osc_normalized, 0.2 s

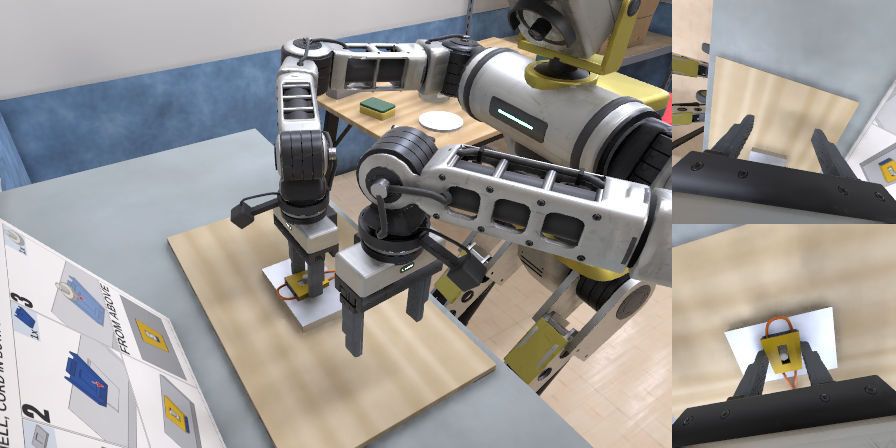R 463 -8 43, 1 0 -100, 7 -100 0, 46. L 445 185 119, 0 0 -100, 99 15 0, 80. Base. Camera 667 510 555, -35 -72 -60, -90 44 -1

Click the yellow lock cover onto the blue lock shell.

[-0.003, 0.001, 0.027, 0.000, 0.000, 0.000, 0.35, 0.000, 0.000, 0.000, 0.000, 0.000, 0.000, -0.46, 0.000, 0.000, 0.000]
